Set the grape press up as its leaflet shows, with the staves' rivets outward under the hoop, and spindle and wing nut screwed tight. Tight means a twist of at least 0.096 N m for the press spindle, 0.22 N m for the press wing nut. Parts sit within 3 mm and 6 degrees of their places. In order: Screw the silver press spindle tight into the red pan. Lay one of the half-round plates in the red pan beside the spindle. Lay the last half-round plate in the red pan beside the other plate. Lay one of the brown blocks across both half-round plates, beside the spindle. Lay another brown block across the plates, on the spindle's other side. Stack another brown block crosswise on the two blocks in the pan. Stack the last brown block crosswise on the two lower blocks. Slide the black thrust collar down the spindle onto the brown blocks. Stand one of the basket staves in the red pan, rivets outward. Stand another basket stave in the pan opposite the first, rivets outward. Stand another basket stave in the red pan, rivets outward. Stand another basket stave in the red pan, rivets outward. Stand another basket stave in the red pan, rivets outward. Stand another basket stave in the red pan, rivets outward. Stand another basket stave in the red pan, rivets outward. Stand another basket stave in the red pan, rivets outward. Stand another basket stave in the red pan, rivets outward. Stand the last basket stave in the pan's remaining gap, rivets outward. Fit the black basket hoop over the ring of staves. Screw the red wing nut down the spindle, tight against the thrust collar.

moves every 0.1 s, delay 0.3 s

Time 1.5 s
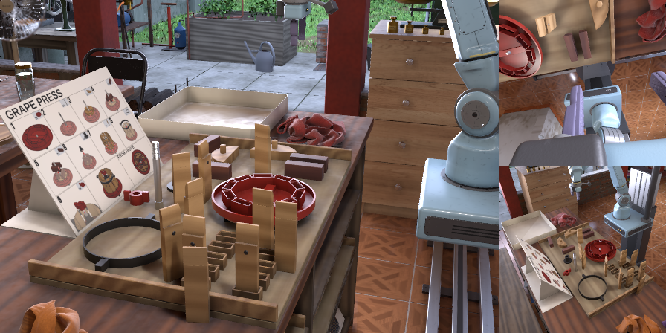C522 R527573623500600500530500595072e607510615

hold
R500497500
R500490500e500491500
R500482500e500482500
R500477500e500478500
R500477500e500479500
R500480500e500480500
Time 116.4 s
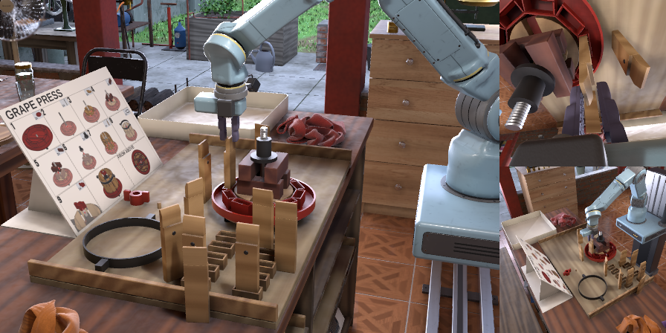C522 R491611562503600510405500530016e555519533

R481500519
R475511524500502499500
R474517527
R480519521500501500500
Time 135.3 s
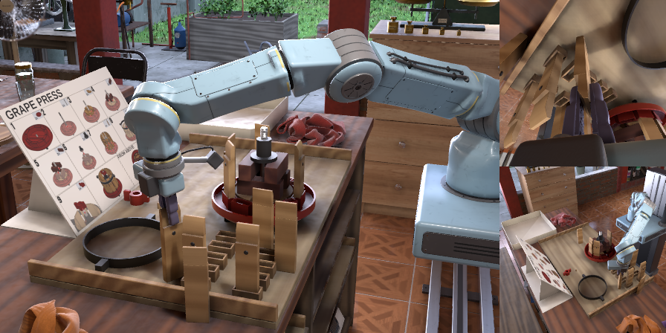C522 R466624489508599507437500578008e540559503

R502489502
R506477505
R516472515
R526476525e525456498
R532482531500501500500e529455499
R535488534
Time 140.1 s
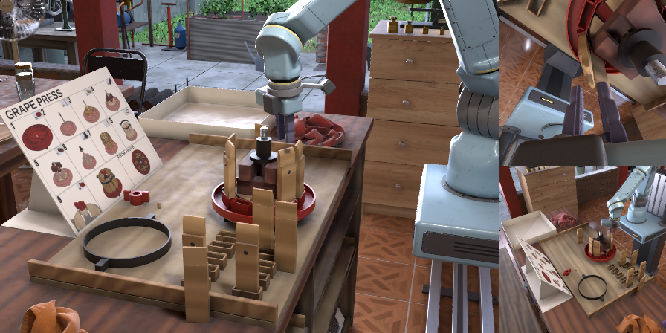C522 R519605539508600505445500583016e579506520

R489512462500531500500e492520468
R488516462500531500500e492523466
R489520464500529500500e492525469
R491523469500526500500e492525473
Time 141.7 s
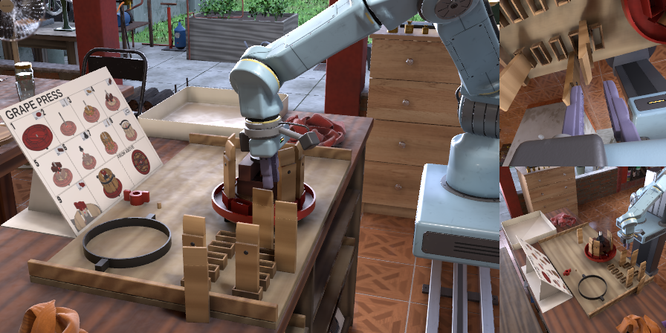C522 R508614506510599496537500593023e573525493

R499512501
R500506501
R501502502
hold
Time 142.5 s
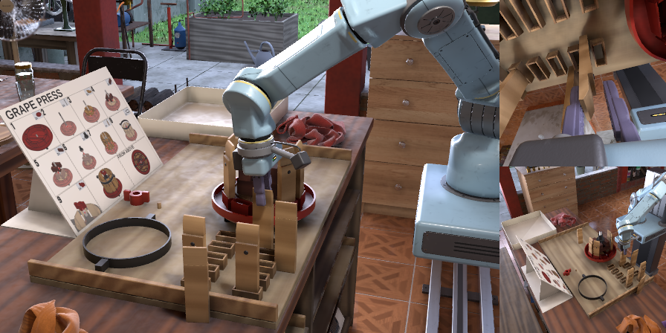C522 R505624508510599496537500593023e567530493

hold
hold
hold
hold
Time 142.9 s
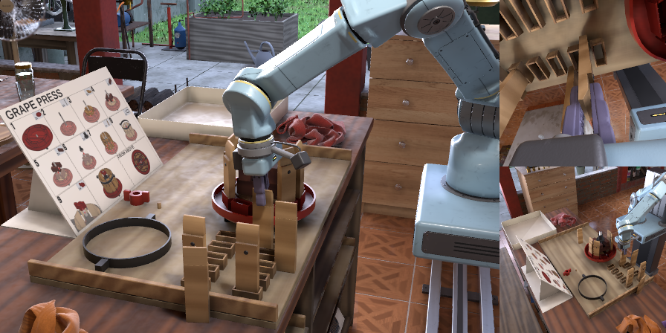C522 R505624508510599496537500593009e567530493

hold
R500489500
R500475500
R500460500e514482508
R500452501e517479510
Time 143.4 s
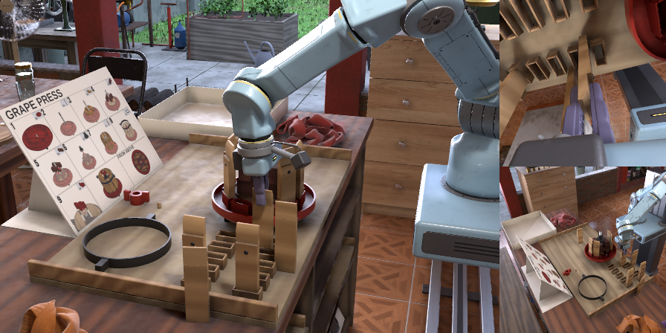C522 R505624508510599496537500593008e568530493

R501447504e517477514
R502447510500501500500e516476518
R503452519500502500500e513477521
R505455528500503500500e512478523
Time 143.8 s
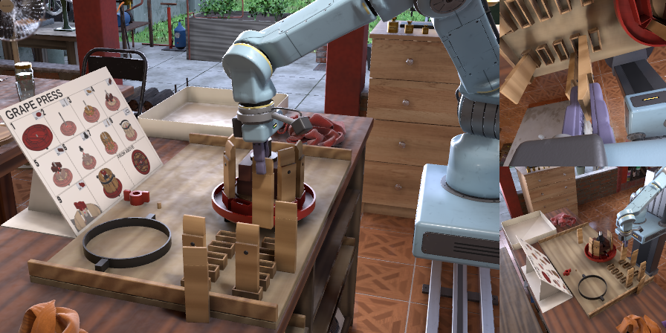C522 R505608508510599496537500593008e573523496

R507461536500504500500e510480525
R508468542500504500500e508483526
R509475547500505499500e506485526
R510481549500506499500e504487524
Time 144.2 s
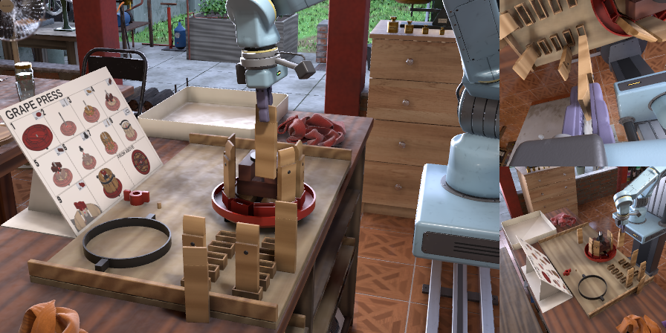C522 R507584518509600495541501591008e580512505

R510486551500505500500e503489523
R510490552500505500500e501492522
R510496552500506500500e497495520
R510502552500506500500e494497519
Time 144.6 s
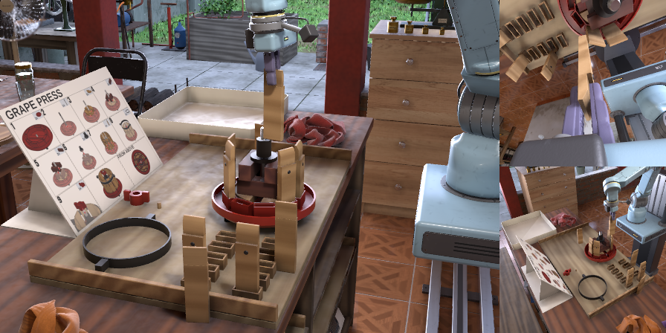C522 R511574539509599494548501588008e583505517

R510515547500505500500e488501515
R508528539501504500500
R504541523501503500500
R502550511
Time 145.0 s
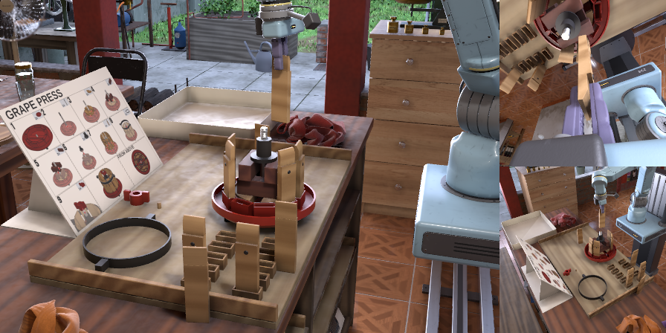C522 R516573562508599493555501583008e581503526

R500553503e473519493
R500551500e474520492
R500540499e479516495
R500527500e486511497
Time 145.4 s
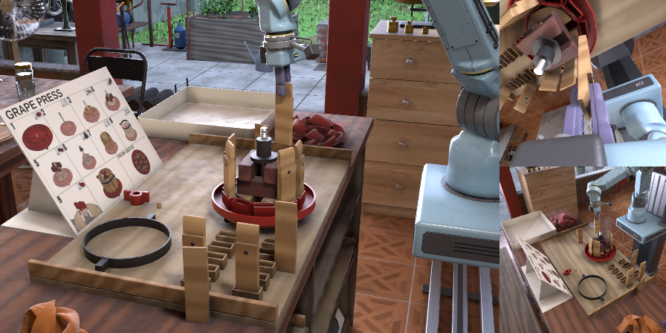C522 R518592571508599493558501582008e572507528

R500513500
hold
hold
R501505499500501500500
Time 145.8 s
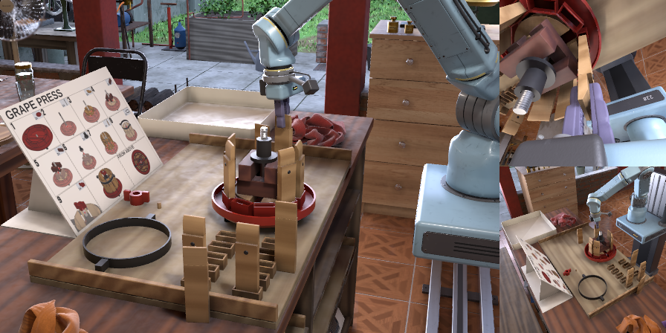C522 R518608571508599494558500582008e563514525

R501511499
R500514499
R500514500
R500513500
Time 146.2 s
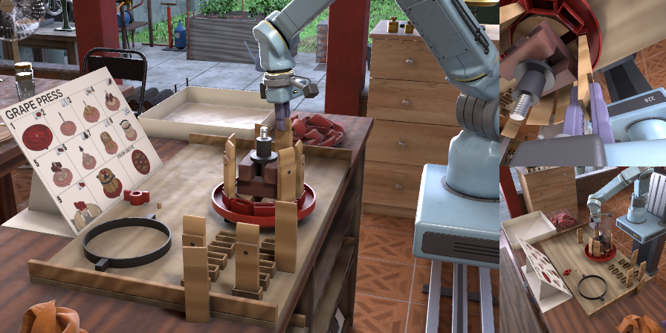C522 R518610571508599494558500581008e562515525

R500511500
hold
R500502500
hold
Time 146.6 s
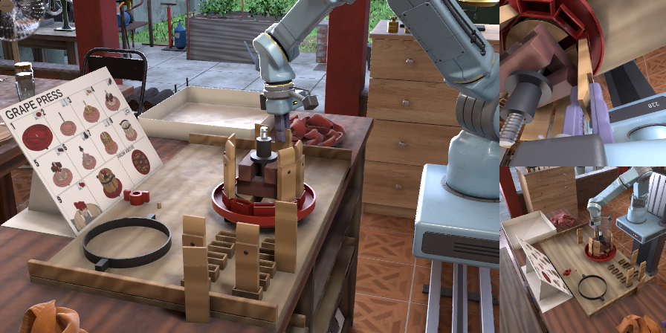C522 R518616571508599494558500581008e559517525

hold
R500501500500500500510
R500501500500500500508
R500501500
hold
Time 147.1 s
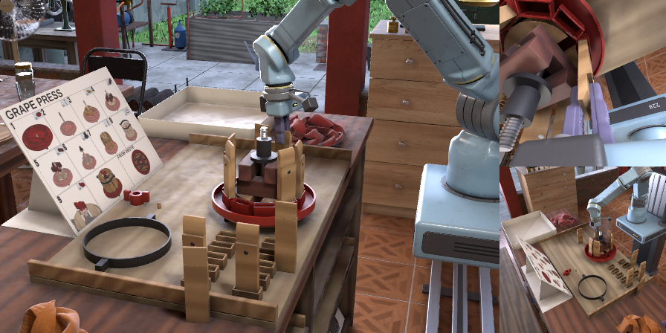C522 R518617571508599494558500581008e558518525

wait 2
R500497499
R499494499
R499491499
R500490500
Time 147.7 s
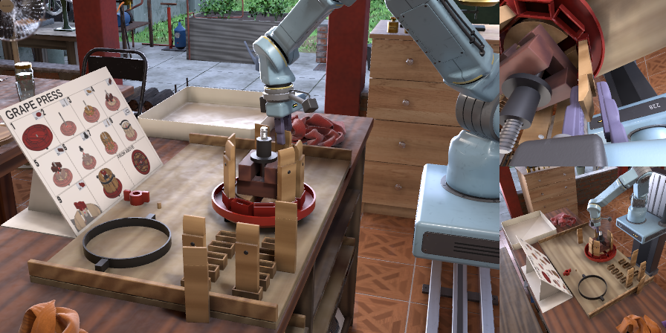C522 R518617571508599494558500581016e558518525

R500487500
R499484500500500500507
R499482502e507494500
R499483506e505495502
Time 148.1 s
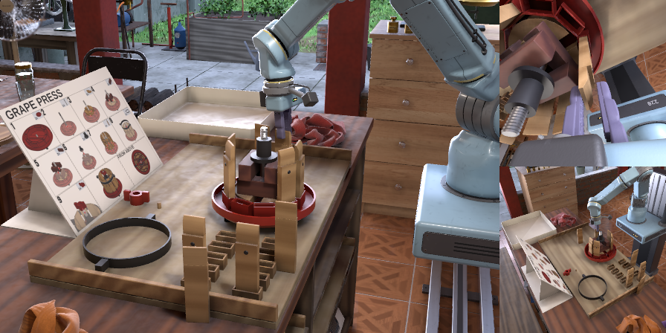C522 R518613571508599494559500581016e560516525

R496486515500499500500e500497509
R493491525500497500500e493501517
R491500537500497500500e483508524
R489509545500496500500e475514529
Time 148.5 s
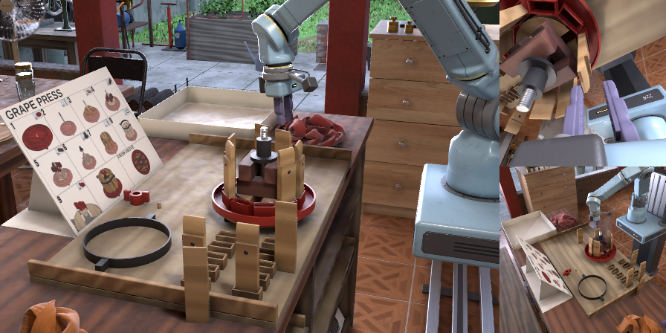C522 R517606572508599494559500581023e563514526

R488516546500496500500e473518531
R490518543500497500500e475519530
R493518530500498500500
R496516517
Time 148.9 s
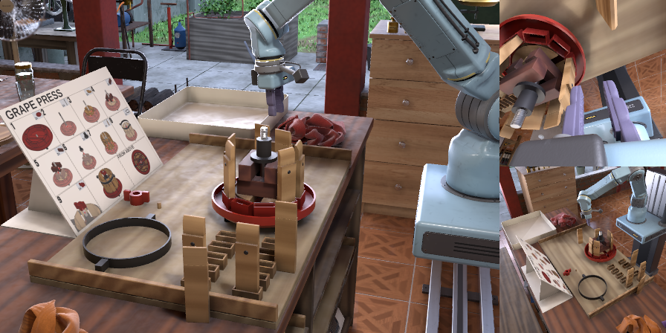C522 R513606589509599494554500584023e557516535

R498510507
hold
hold
R500500499500499500500
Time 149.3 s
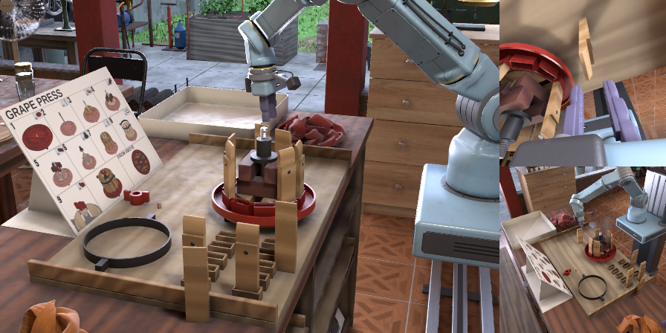C522 R510614601509599494552500586023e548524545

R500500500
hold
R499500500
R496505502
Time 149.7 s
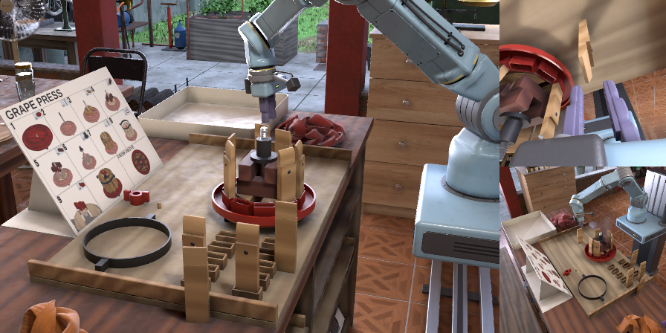C522 R510614601509599494551500586023e547524546

R493511505
R493517506500500501500
R495520504
R497517502
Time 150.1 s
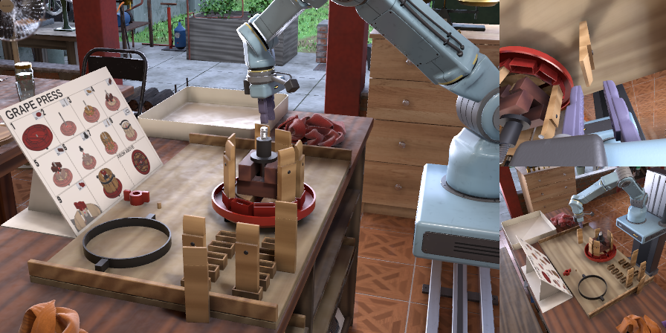C522 R509615602509599494551500586023e547525546

R498512500
R500506501
R502502502
hold
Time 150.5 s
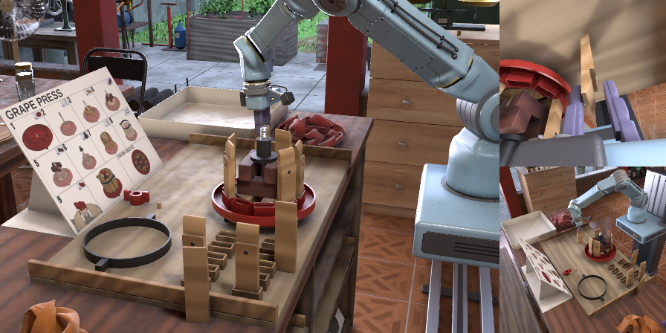C522 R507622603508599494551501586023e543530549

hold
R500500500500500500477
hold
hold
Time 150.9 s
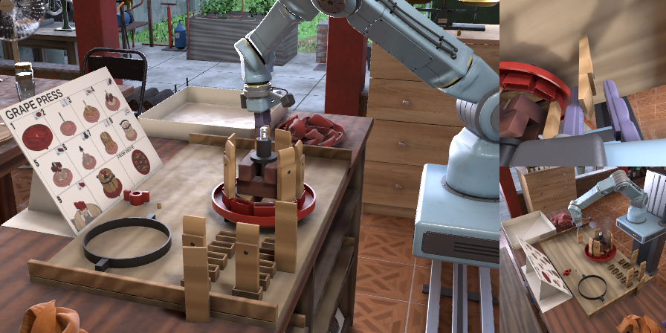C522 R507624604508600494551501586023e542530549

hold
hold
hold
hold
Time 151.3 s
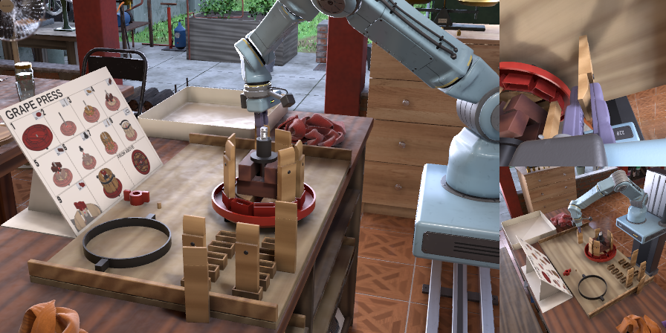C522 R507624604508600494551501586008e542530549

hold
R500488500
R500475500e508490496
R500461500
R500452498500501500500
R502447495500503500500
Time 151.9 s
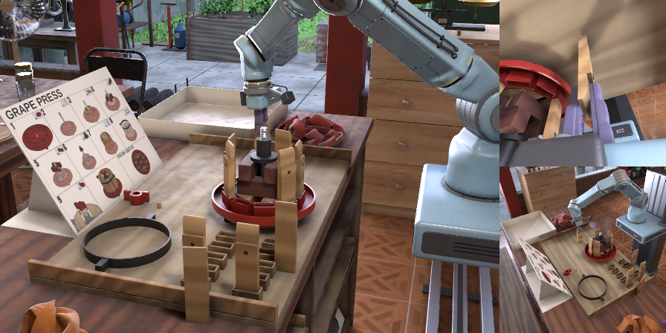C522 R507620604508599494551501586008e543529549

R505449489500505500500
R508452480500509499500e524479483
R511457473500513499500
R513466466499516500500
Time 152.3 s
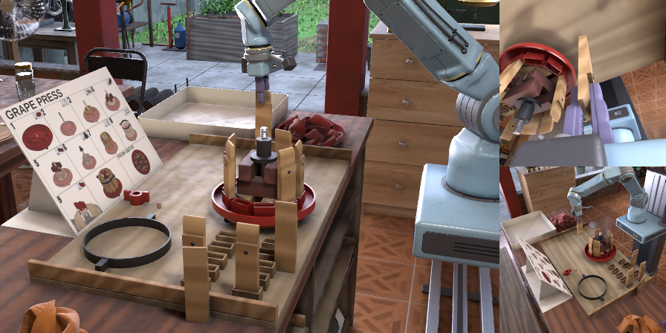C522 R508599602508600494554501584008e551520547

R515474463499518500500
R516480461500519499500
R515486461500519499500e526490473
R516491461499519500500e526492472
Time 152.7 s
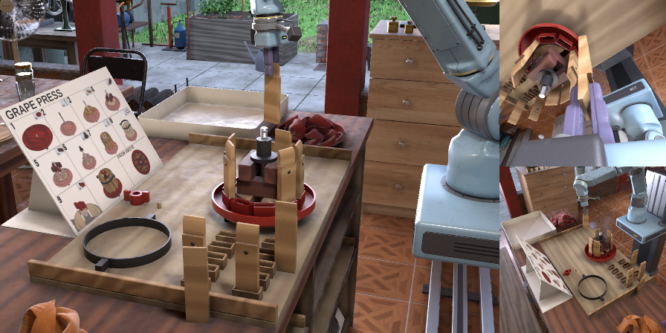C522 R513582589506600492571501571008e563511538

R516496462499518500500
R514506466500517500500
R511518471500514499500
R507534482500508499500
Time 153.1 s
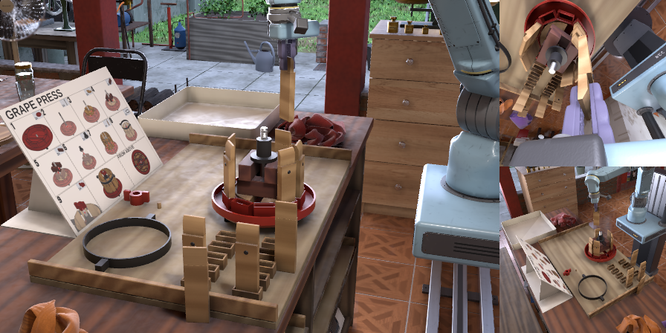C522 R519576575504599491586501551008e576505527

R503546493500504500500
R500550498e474520488
R500548499e472521490
R500540500e477518494
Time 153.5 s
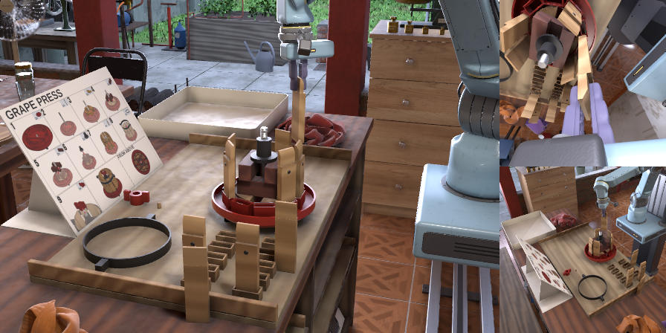C522 R524587562503599490595500532008e580507516

R501527501
R501513500
hold
R500500500
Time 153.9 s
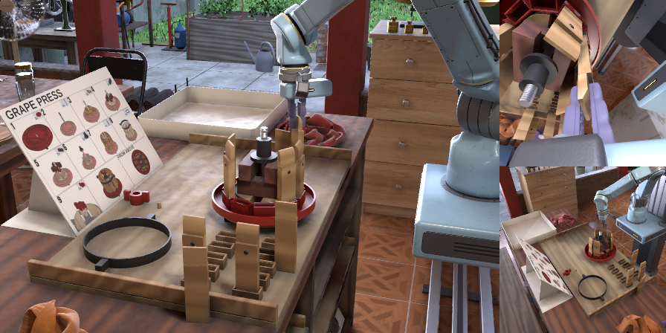C522 R524606562503599490595500531008e569515512

hold
R500501500
R500505500
R500510500
R500513500
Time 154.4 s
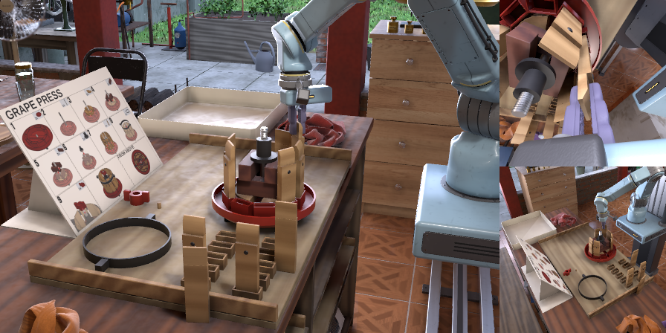C522 R524608562503599490595501531008e567516512

R500514500
R500513500
R500511500
hold
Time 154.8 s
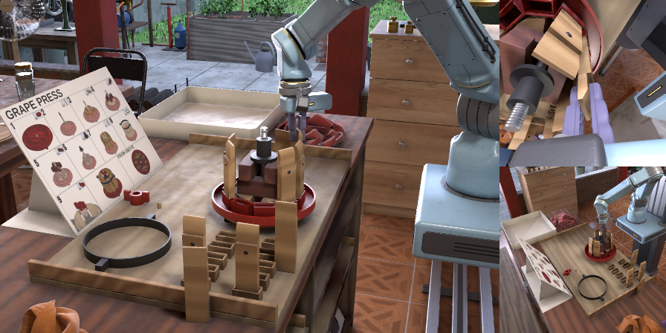C522 R524613562503599490595501531008e565518512

R500501500
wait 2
R500501500500500500510
R500501500500500500508
hold
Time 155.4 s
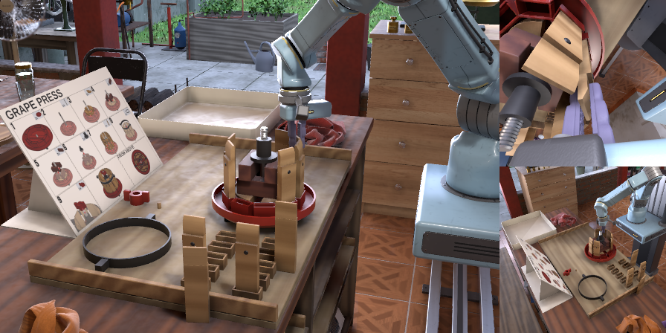C522 R524617562503599490595501531008e562520512

hold
hold
hold
R499497500
R498494500
